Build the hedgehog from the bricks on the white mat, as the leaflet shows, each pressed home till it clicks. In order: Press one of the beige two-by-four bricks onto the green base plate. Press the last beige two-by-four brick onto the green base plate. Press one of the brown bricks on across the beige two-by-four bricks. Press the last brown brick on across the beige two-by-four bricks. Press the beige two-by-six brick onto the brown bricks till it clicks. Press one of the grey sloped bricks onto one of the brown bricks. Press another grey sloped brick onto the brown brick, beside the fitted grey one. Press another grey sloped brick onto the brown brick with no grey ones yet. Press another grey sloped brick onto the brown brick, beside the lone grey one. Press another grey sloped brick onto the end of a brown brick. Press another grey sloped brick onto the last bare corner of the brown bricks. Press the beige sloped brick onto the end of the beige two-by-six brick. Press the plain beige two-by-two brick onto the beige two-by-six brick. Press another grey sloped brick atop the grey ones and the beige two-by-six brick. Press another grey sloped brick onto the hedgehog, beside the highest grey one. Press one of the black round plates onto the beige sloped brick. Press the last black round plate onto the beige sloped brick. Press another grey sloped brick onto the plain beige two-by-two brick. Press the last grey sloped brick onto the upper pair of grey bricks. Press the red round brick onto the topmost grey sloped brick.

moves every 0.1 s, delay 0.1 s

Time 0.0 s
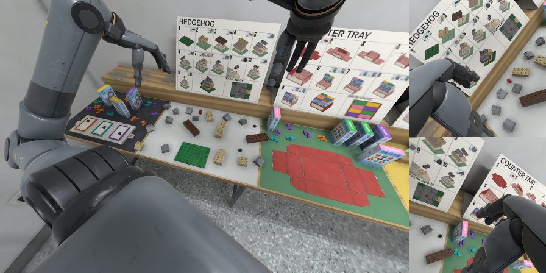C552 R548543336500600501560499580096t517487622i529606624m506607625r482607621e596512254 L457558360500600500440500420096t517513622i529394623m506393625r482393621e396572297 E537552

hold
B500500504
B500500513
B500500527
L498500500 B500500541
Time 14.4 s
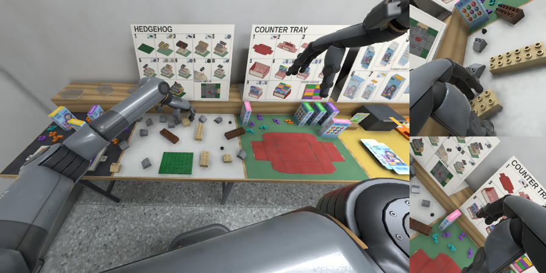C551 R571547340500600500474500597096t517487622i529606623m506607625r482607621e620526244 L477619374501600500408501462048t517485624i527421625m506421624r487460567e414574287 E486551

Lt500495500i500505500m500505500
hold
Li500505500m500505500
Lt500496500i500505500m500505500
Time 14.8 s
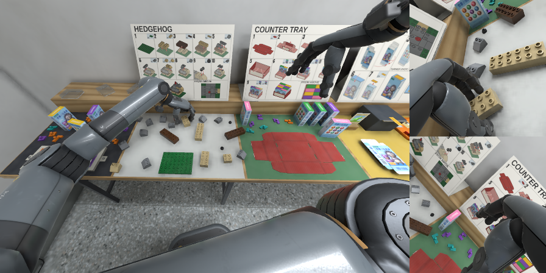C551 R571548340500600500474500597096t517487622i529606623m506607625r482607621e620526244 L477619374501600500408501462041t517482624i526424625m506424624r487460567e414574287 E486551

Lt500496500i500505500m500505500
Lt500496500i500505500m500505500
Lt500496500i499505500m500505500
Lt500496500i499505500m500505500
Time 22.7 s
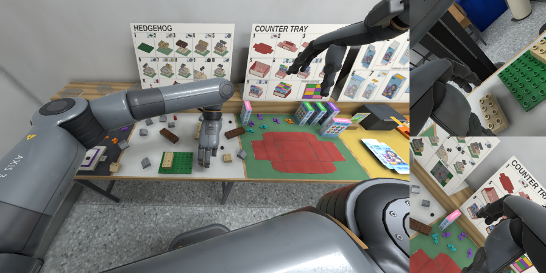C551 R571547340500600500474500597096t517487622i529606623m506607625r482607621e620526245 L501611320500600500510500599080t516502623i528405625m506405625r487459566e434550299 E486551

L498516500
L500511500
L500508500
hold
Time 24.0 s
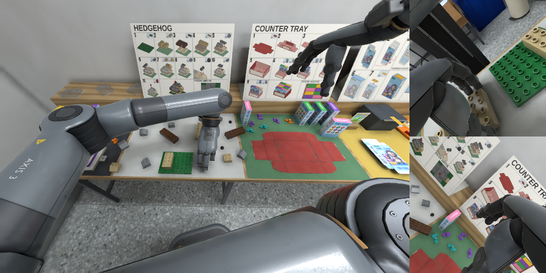C551 R571547340500600500474500597096t517487622i529606623m506607625r482607621e620526245 L501618320500600500511500599063t517494624i527415625m506413624r487459566e434555298 E486551

Lt500501500i500500501m500505500
Lm500505500
Lt500495500i500503500m500501500
Lt500485500i500507499m500503500r500500498
Lt501478499i499509499m500506499r500500497
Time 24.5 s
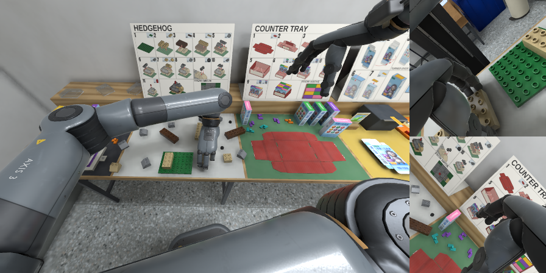C551 R571547340500600500474500597096t517487622i529606623m506607625r482607621e620526245 L501618320500600500511500599061t517494623i527417625m506416625r487459566e434555298 E486551

L499494499i499509499m500508498
L498484499t502480498i499510499m500509498r500500497
L486477498500499500500r500500497
L468476496500497500500e467486493
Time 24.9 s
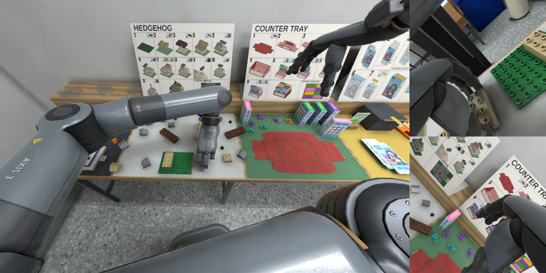C551 R571547340500600500474500597096t517487622i529606623m506607625r482607621e620526245 L500614319500600500511500599058t516492624i527417625m506416624r487459562e431552298 E486551

L455484494500496500500r500500497e457488488
L451496493499496500500e455493484
L460507494499496500500
L475513497r500499498
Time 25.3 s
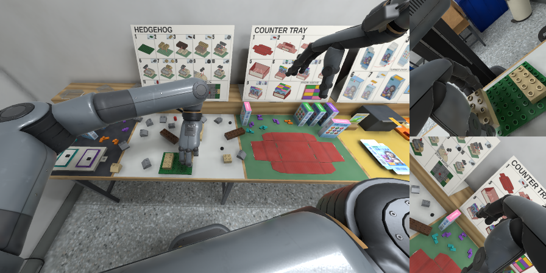C551 R571548340500600500474500597096t517487622i529606623m506607625r482607621e620526244 L483609317500600500506500600058t517491624i527417625m506416624r487459559e416550294 E486551

L488513499
L496507500
Lr500499499
hold
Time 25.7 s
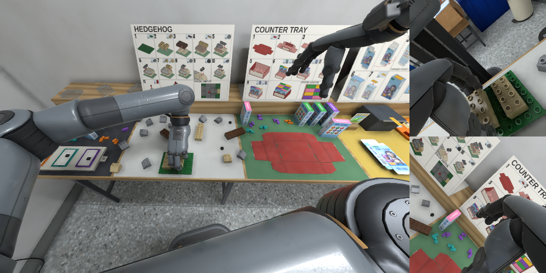C551 R571548340500600500474500597096t517487622i529606623m506607625r482607621e620526244 L476614316500600500504500600058t517491624i527417625m506416624r487458558e411552291 E486551

L500499499500499500500
hold
L500500500
L500502499
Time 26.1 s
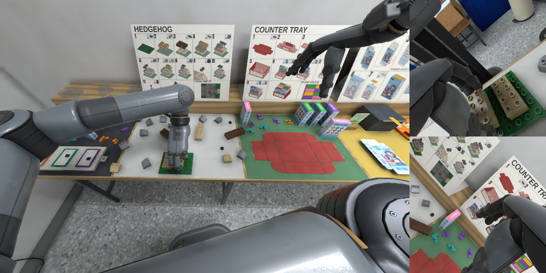C551 R571548340500600500474500597096t517487622i529606623m506607625r482607621e620526244 L476614316500600500503500600058t517491624i527417625m506416624r486458557e411552290 E486551

L500505498501498500500
L500506498
L500505499
L500504499
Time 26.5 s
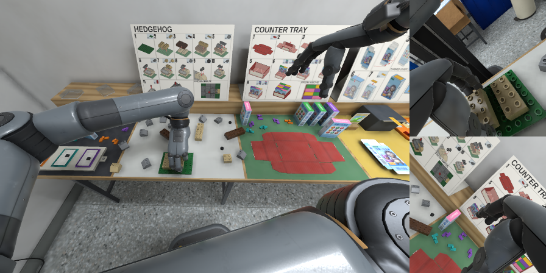C551 R571548340500600500474500597096t517487622i529606623m506607625r482607621e620526244 L476616316500600501501499600058t517491624i527417625m506416624r486458557e410553290 E486551

L500504500
hold
L500501500
hold
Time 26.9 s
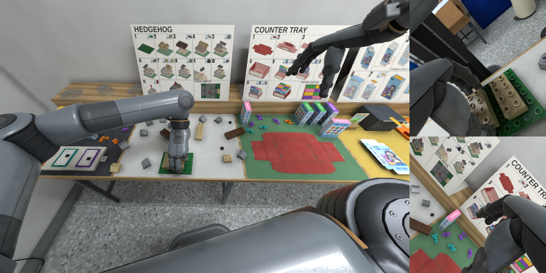C551 R571548340500600500474500597096t517487622i529606623m506607625r482607621e620526244 L476617316500600501501499600058t517491624i527417625m506416624r486458557e410553290 E486551

hold
L499501500t502472496i499515499m500513498
L498501500t503469495i499516498m500514497
L499501499t503468494i499517498m500516497
L500501499
L501501499
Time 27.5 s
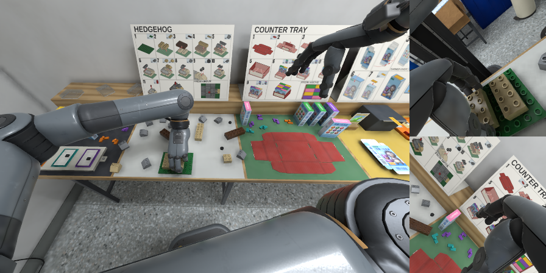C551 R571548340500600500474500597096t517487622i529606623m506607625r482607621e620526244 L476617315500600501501499600057t516491624i527417625m506417624r486458557e410553290 E486551

hold
L501501500
L501501501
L500501501
L499501501
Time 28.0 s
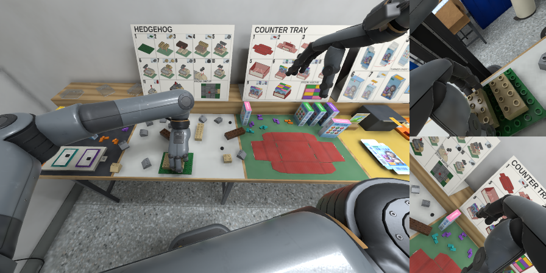C551 R571548340500600500474500597096t517487622i529606623m506607625r482607621e620526244 L476617316500600501501499600057t517491623i527417625m506416624r486458557e410553290 E486551

L499502501
L500503500
L500504500
L500506500
L500509500
L500511500
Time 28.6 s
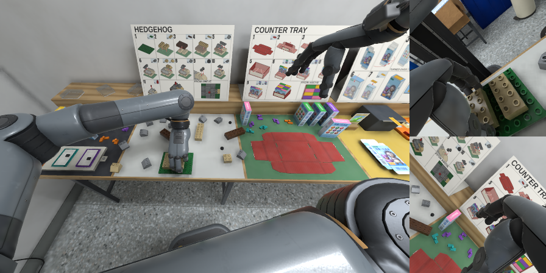C551 R571548340500600500474499597096t517487622i529606623m506607625r482607621e620526245 L476617316500600501501499600057t517491623i527417625m506417624r486458557e410554290 E486551

L500513500
L500515501
hold
hold
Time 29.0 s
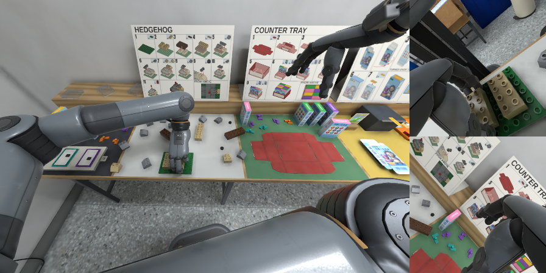C551 R571548340500600501474499597096t517487622i529606623m506607625r482607621e620526245 L476618316500600501501499600057t517491623i527418624m506417624r486458557e410555291 E486551

L499512501
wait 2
L499506501t501483499i499508500m500508499
L500501501t500499500i500500501m500501500e499495500
L500501501t500501500i500499500m500499500e499495500
L500501500t500502500i500499500m500499500e500499500
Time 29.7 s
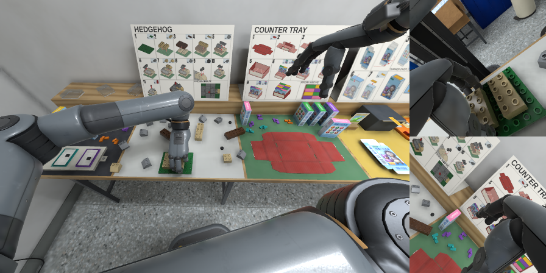C551 R571547340500600500474500597096t517487622i529606623m506607625r482607621e620526244 L476618316500600501501499600060t517492623i527416625m506416624r486458557e410553290 E486551

Lt500502500i500499500m500499500
L500500500t500502500i500498500m500498500
Lt500507500i501492500m500491500r500501504
L500497500t500505500i501494500m500492501r500501505
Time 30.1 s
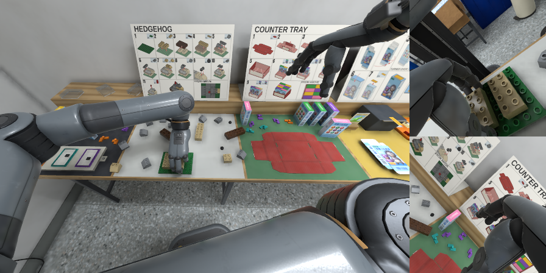C551 R571547340500600500474500597096t517487622i529606623m506607625r482607621e620526244 L476618315500600501501499600063t516494623i527415625m506414624r486458557e410553290 E486551

L500491500m500496500r500501505
L500485500r500501505
L500483500t500499500m500501500r500501505
L500483500
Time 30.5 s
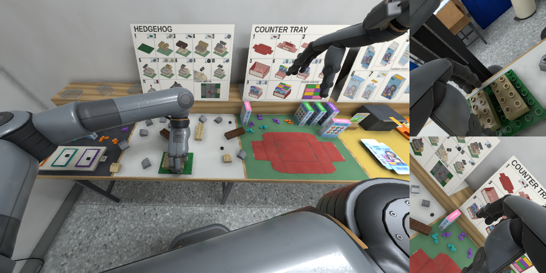C551 R571547340500600500474500597096t517487622i529606623m506607625r482607621e620526244 L476614315500600501501499600074t516499623i528409625m506408624r487459563e410551290 E486551

L500484500
L500486500
L500492500
hold
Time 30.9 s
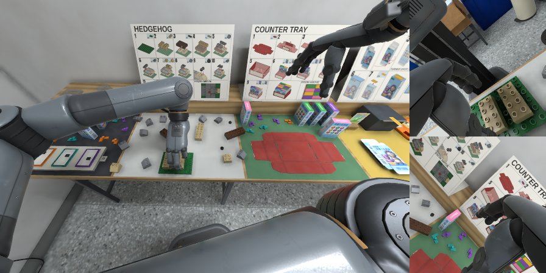C551 R571547340500600500474500597096t517487622i529606623m506607625r482607621e620526244 L476607316500600501501499600073t516499623i528409625m506408624r487460566e409548290 E486551

hold
L507499504500496499500t500496500i500502500m500503500
L515498509500490499500t500490500i499507500m500509500
L520498513500480500500t500488500i499511500m500512500e509497505
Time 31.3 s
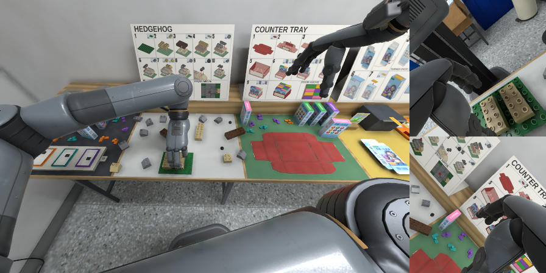C551 R571547340500600500474500597096t517487622i529606623m506607625r482607621e620526244 L479607317501600501497499600070t516497623i528410625m506409624r487460566e411549291 E486551

L522499515500471500500t500494500m500505500
L522499515500465500500t500496500i500504500m500505500
L521499514500462499500m500502500
L521499514500461499500t501492500i500503500m500505500r500500498e491497496
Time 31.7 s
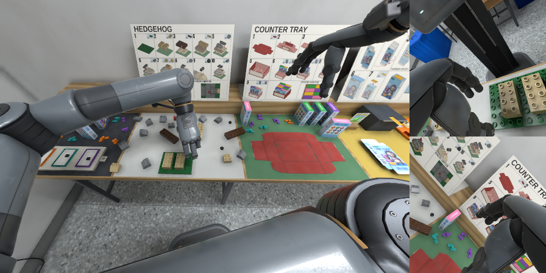C551 R571548340500600500474500597096t517487622i529606623m506607625r482607621e620526244 L488606323499600501454499589052t516488623i527419625m506419624r487460566e412549291 E486551

L521500515500460499500t501500500i500501500m500501500r500500501
L522499515500460499500t501494500i500505500m500503500r500500499
L521500514500461499500t500502500i500500499m500499500r500500501e492492496
L520500514501461499500i500499500
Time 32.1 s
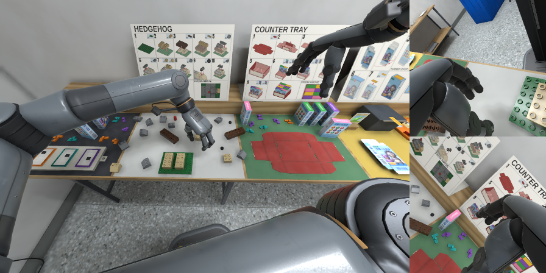C551 R571548340500600500474500597096t517487622i529606623m506607625r482607621e620526244 L498606329499600500412499547045t517483623i526422625m506422625r487460566e409546289 E486551

L521499513501461499500
L521499513501461499500
L521499513501461499500e505473500
L520499513501462498500
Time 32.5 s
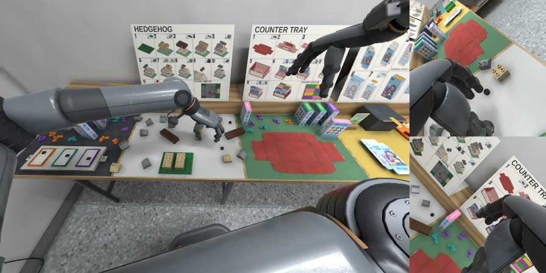C551 R571548340500600500474500597096t517487622i529606623m506607625r482607621e620526244 L505606335499600500400499498048t517485623i527420625m506420625r487460566e408541289 E486551

L519499511501463498500e510491504
L519500511500463499500e511508507
L520501512500462499500e518515511
L520501513501461499500
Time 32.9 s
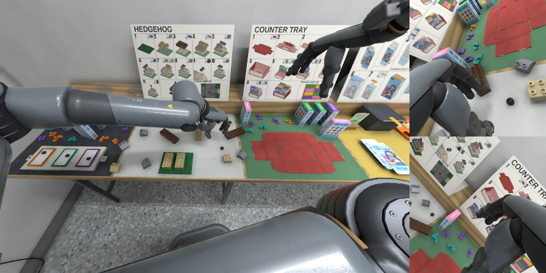C551 R571548340500600500474500597096t517487622i529606623m506607625r482607621e620526244 L514606340499600499417499444048t517485623i527420625m506420625r487460566e413536291 E486551

L521501512501460499500
L521501512501460500500
L520501512501461500500e543505512
L520501513501461500500e548503509
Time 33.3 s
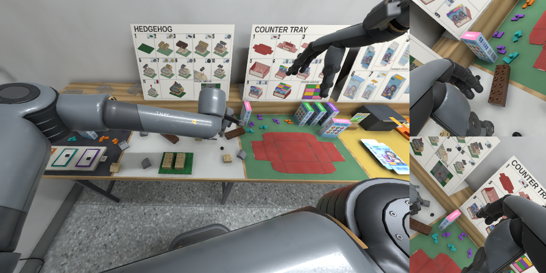C551 R571548340500600500474500597096t517487622i529606623m506607625r482607621e620526244 L524607346500600498469499405048t517485623i527420625m506420625r487460566e431542298 E486551

Re500500501 L520501512501461500500e554499506
L519501510501464500500e552499502
L516502509501468500500
L513505507500476500500
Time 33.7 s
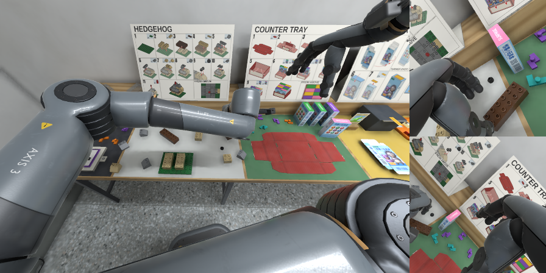C551 R571548340500600500474500597096t517487622i529606623m506607625r482607621e620527244 L532607352501600500524499403048t517485623i527420625m506420625r487460566e453543300 E486551

L510505506500485501500e530501495
Re499498500 L506504504501492501500e519497495
hold
L500500500
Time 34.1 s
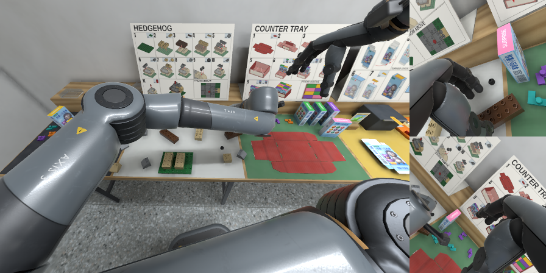C551 R571547340500600500474500597096t517487622i529606623m506607625r482607621e620526244 L535609354500600500543500410048t517485623i527420625m506420625r487460566e461543298 E486551

hold
L500501500
L499509498500502500500
L497520495499503500500
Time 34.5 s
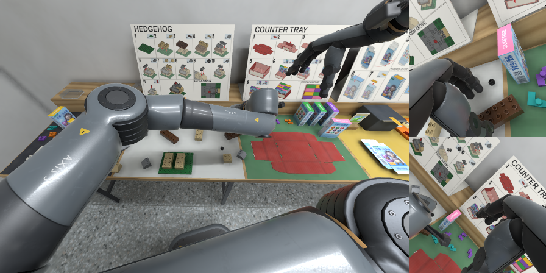C551 R571548340500600500474500597096t517487622i529606623m506607625r482607621e620526244 L536610354500600500543500410048t517485623i527420625m506420625r487460566e461544298 E486551

L497522496
L499518499500501500500
L500513500
L500509499
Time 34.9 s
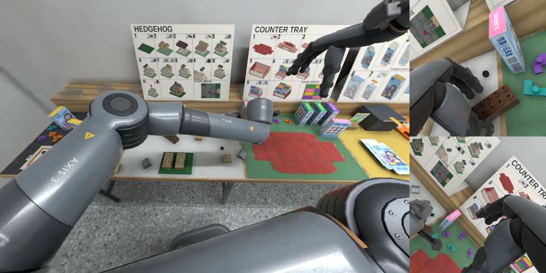C551 R571548340500600500474500597096t517487622i529606623m506607625r482607621e620526244 L535617353500600499540499409048t517485623i527420625m506420625r487460566e461547298 E486551

L500504500
hold
hold
Lt500498500i500502500m500502500
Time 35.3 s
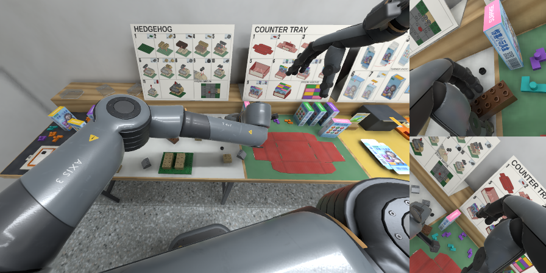C551 R571548340500600500474500597096t517487622i529606623m506607625r482607621e620526244 L535620353500600500540500408048t517485623i527420625m506420625r487460566e461549298 E486551

Lt500495500i500505500m500505500
hold
Lt500496500i499506500m500505500
Lt500497500i499506500m500505500
Lt500497500i499506500m500505500
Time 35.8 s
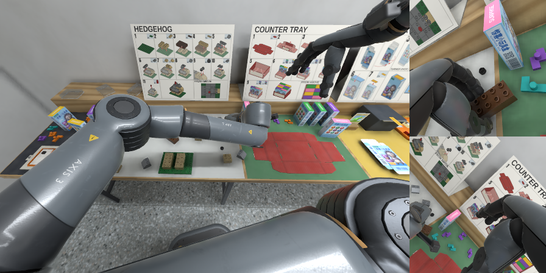C551 R571548340500600500474500597096t517487622i529606623m506607625r482607621e620526244 L535620353500600500540500409036t517480623i526427625m506427625r487460566e461549298 E486551

Lt500497500i499506500m500505500
Lt500496500i499506500m500505500
Li499507499m500505500
Lt500501500i500501499m500505500
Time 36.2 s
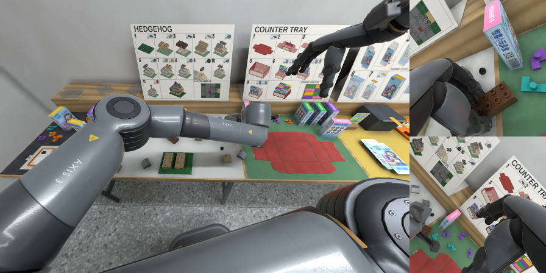C551 R571548340500600500474500597096t517487622i529606623m506607625r482607621e620526244 L535620353500600500540500409029t517478624i525433625m506432625r487460566e461549298 E486551

Lt500495499i500504499m500502499
Lt501487497i499507498m500504498r500500497
Lt502479495i499510498m500506497
L500494499m500507497r500500497
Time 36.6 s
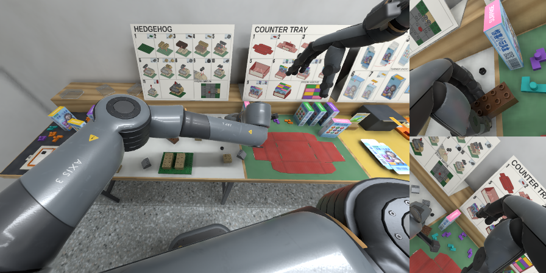C551 R571548340500600500474500597096t517487622i529606623m506607625r482607621e620526244 L535620353500600500540500409027t517478623i525434625m506434624r487460565e461549298 E486551

L499486499i499510497m500508497r500500497
L494478497500502500500i499511497r500500497e488484502
L488475493500505500500r500500497
L482479489500515500500
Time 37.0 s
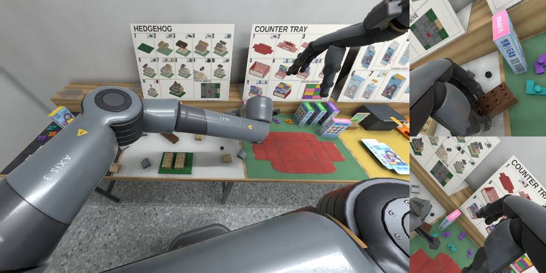C551 R571547340500600500474500597096t517487622i529606623m506607625r482607621e620526244 L532611351500600500537500407026t517477623i525434625m506434624r487460561e455543299 E486551

L477486486500526500500r500499497
L474492484500534500500e441485497
L474495484500538500500e440488492
L475497484500539501500r500499498e444493488
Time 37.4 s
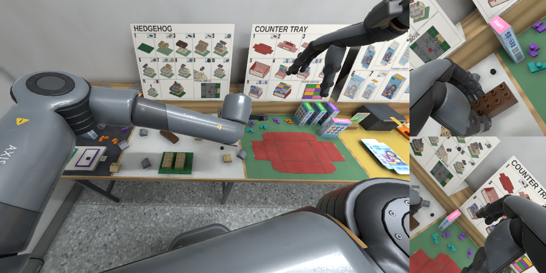C551 R571548340500600500474500597096t517487622i529606623m506607625r482607621e620526244 L522607345500600500491500400026t517477623i525434625m506434624r487459558e432537298 E486551

L475499485500540501500e449493484
L476499485500540500500e454491481
L476499485499540500500
L477499486499539500500
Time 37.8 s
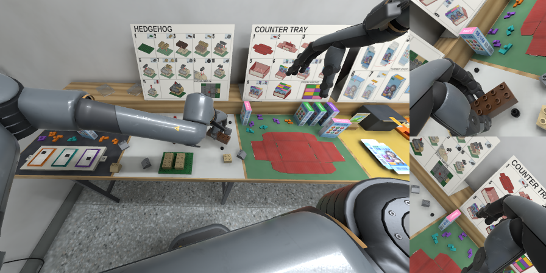C551 R571548340500600500474500597096t517487622i529606623m506607625r482607621e620526244 L513606339500600501442500418026t517477623i525434625m506434624r487458557e416535292 E486551

L478499487500538500500
L480500488500536501500
L481500490500533501500
L482500490499531500500e484518494
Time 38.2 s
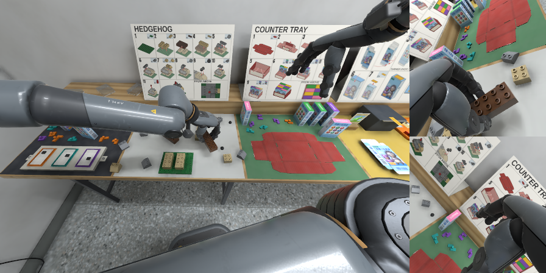C551 R571547340500600500474500597096t517487622i529606623m506607625r482607621e620526244 L502606333499600501406500466026t517477623i525434625m506434624r487458556e405527284 E486551

L480501487499534500500
L477502486499538501500
L478501486499540501500
L479501486499541500500
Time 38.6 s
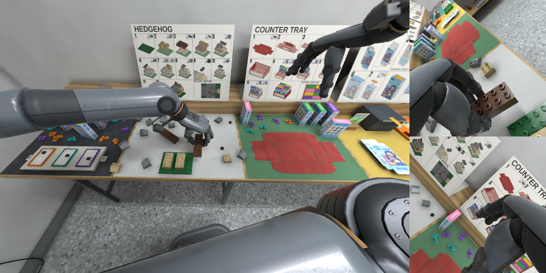C551 R571548340500600500474500597096t517487622i529606623m506607625r482607621e620526244 L493606327500600501402500520026t517477623i525434625m506434624r487458556e400539283 E486551

L479501486499541500500e506513506
L478501486499540501500
L479501486499540501500
L479503486499540501500
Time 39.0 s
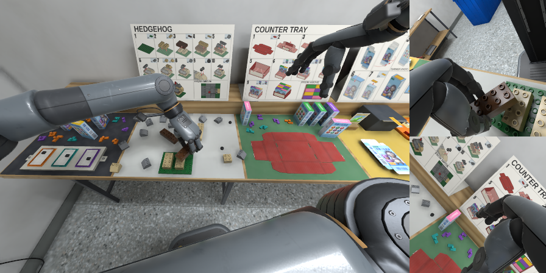C551 R571548340500600500474500597096t517487622i529606623m506607625r482607621e620526244 L485606321501600501426500567026t517477623i525434625m506434624r487458556e401543284 E486551

L479503487499539501500e510501507
L480503487499539501500e511493507
L482502488499536501500e508494505
Re500498501 L484503489500530501500e506498502
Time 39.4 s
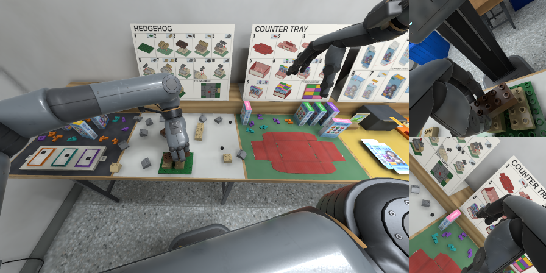C551 R571547340500600500474500597096t517487622i529606623m506607625r482607621e620526244 L476607316501600501475500597026t517477623i525434625m506434624r487458556e405543287 E486551

L486506491500521501500
L489507493500513501500
L495503497500506501500
hold
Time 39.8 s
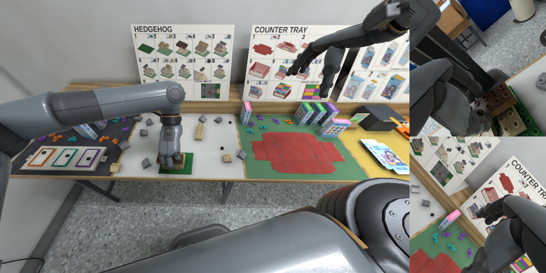C551 R571548340500600500474500597096t517487622i529606623m506607625r482607621e620526244 L471609312501600501503499600026t517477623i525434625m506434624r487458556e405544287 E486551

L500500500
hold
L500501500499500500500
L500503498498500502500
